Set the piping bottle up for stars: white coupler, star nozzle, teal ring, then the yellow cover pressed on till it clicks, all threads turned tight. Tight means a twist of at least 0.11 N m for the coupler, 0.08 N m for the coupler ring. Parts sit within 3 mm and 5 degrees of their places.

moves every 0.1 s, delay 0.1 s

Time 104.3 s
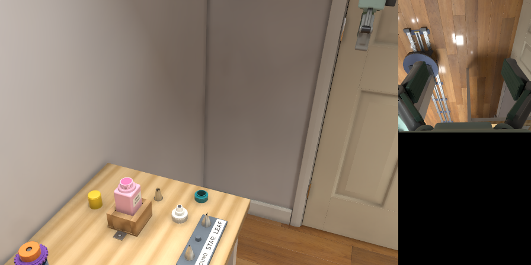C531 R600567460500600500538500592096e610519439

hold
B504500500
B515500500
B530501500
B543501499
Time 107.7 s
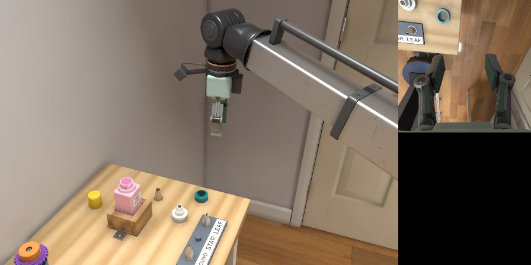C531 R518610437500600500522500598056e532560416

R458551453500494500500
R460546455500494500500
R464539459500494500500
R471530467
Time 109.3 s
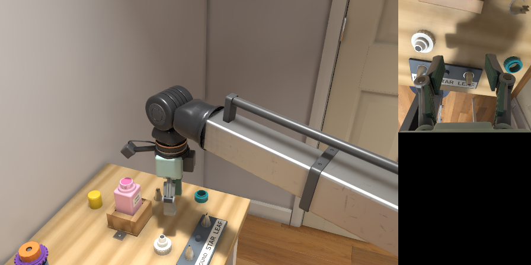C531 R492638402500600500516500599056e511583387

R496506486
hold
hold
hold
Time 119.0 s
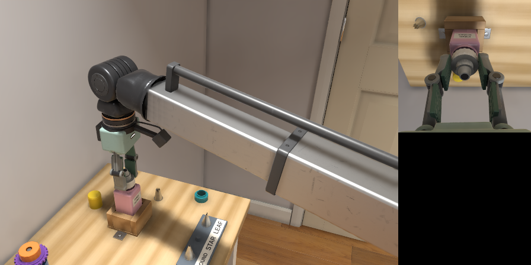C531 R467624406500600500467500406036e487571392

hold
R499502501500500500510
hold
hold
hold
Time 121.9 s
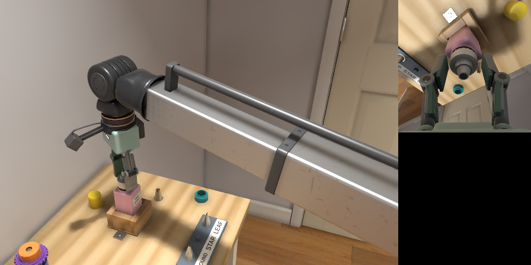C531 R466624406500600500435500576047e487571392

R500500500500428500500
R500500500500444500500
R500500500500463500485
R500500500500481500500
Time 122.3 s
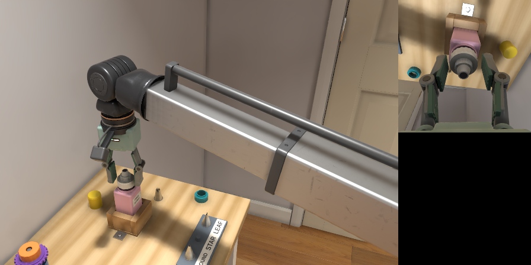C531 R466624406500600500401500517047e487571392

hold
hold
hold
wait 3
R500501500500516500500
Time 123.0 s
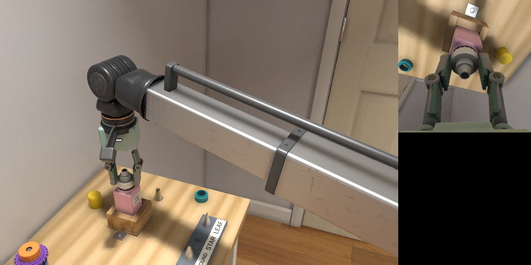C531 R466624406500600500400500500037e487571392

R500501500500534500500
R500501500501552500500
R499501500501563500500
R499501500500570500500
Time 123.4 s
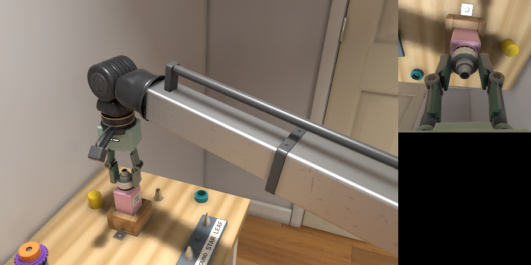C531 R467624406500600500405500530037e487571392

R499501500500572500500
R499501500500573500500
R499501500500573500500
R499501500500574501500
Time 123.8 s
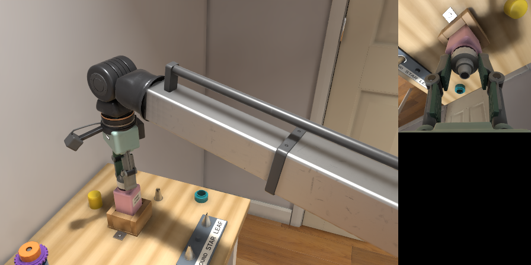C531 R467624406501600500455500589037e487571392

R499501500500574501500
R500501500500574500500
R500501500500573500500
R500502500500573500500
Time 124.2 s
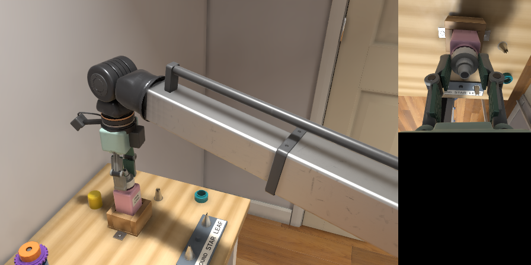C531 R466624406500600500536500593037e487571392

R500502500500573500500
R499502500499574501500
R499501501499574501500
R499501501500574501500
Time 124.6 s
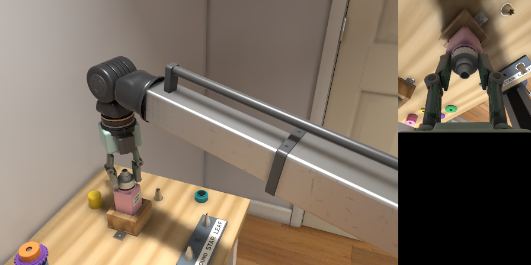C531 R467625406501600500593499536037e487571392

R499501501500573501500
R499501501500573501500
R499501501500574501500
R499501500500574500500
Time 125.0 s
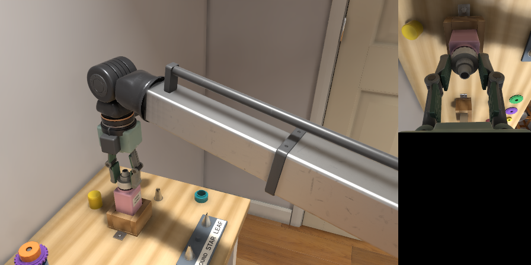C531 R467625406501600500589499455037e487571392

R499501500500574500500
R499501500501573500500
R500501501501571500500
R500501501501560500500
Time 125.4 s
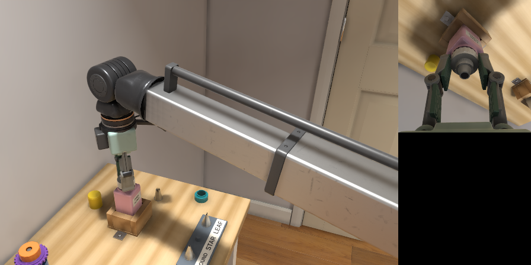C531 R466625406501600500527499404037e486571392

R500501501500545500500
R500501500500527500500
hold
hold
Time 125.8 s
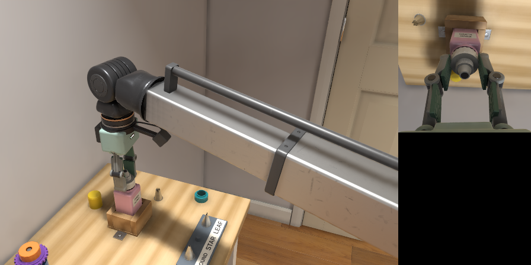C531 R466625406500600500470500405037e487571392

hold
hold
R500501500500500500510
hold
